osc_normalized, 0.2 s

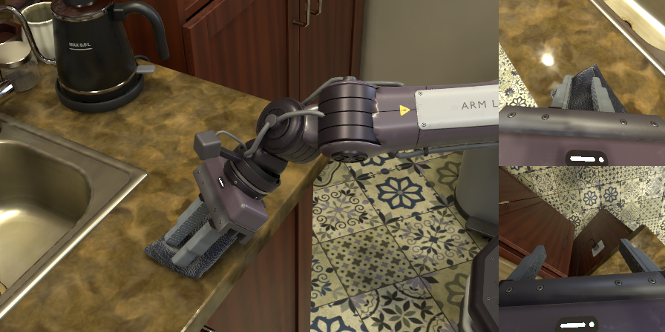R 497 -309 1047, 0 0 -100, 0 100 0, 110. L 846 115 822, 73 7 -68, 9 -100 0, 29. Camera 872 718 1490, -15 -73 -67, -97 24 -5

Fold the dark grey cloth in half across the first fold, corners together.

[0.000, 0.000, 0.000, 0.000, 0.000, 0.000, -1.00, 0.033, 0.039, 0.001, 0.008, -0.015, -0.010, 0.48]
